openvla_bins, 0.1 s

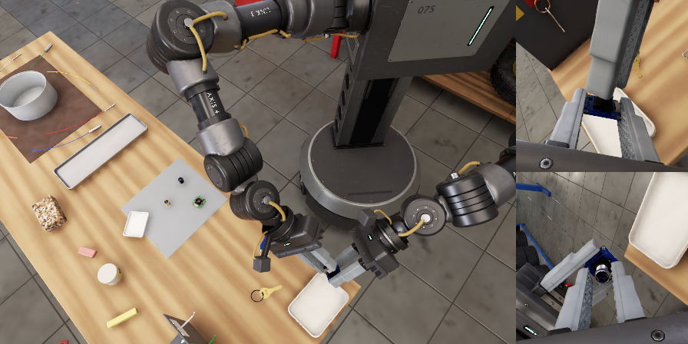R 136 189 662, 69 65 32, -65 35 67, 20. L 157 210 672, -73 63 28, -1 -42 91, 31. Camera 819, -6 -48 -87

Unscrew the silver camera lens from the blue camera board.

128 128 128 158 156 142 47 128 128 128 128 128 128 50
